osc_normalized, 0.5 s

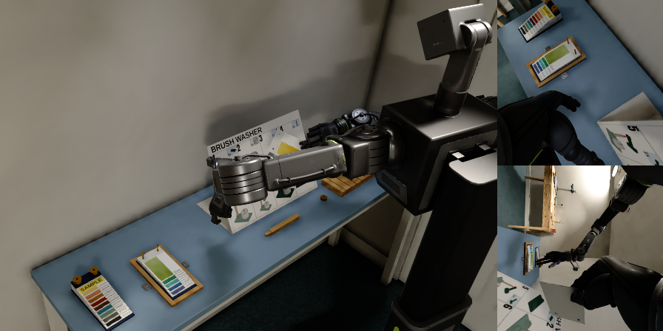R 436 103 285, 46 75 -47, -62 65 44, 0, tips 12 33 105, 20 43 106, 5 44 105, -8 36 47, -18 35 43. L 391 392 162, 38 -63 -68, 17 -67 72, 81, tips 13 11 103, 19 -89 104, 6 -89 106, -8 -34 55, -18 -33 50. Base. Camera -639 964 1157, 69 -43 -58, -48 -88 8

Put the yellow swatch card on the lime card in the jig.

[-0.001, 0.006, 0.000, 0.006, -0.003, 0.001, 0.99, 0.000, 0.000, 0.000, 0.000, 0.000, 0.000, 0.000, 0.000, 0.000, 0.000, 0.000, 0.000, 0.000, 0.000, 0.000, 0.279, -0.692, 0.428, -0.409, -0.256, 0.072, -1.00, 0.000, 0.000, 0.000, 0.000, 0.000, 0.000, 0.000, 0.000, 0.000, 0.000, 0.000, 0.000, 0.000, 0.000, 0.000, 0.000, 0.000, 0.000]
